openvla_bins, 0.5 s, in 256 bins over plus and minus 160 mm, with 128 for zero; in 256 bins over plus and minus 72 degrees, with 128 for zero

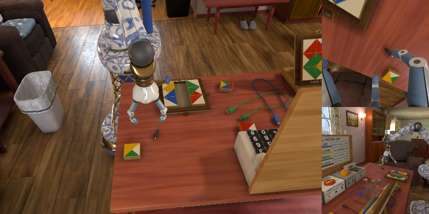R -46 26 799, 4 71 70, 6 70 -71, 126, tips 0 -112 126, 44 26 147, -44 25 147. Base. Camera 1426, -4 -72 -69

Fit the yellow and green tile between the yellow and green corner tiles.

88 185 90 128 128 128 227 128 128 128 128 128 128 128 128 128 128 128 128
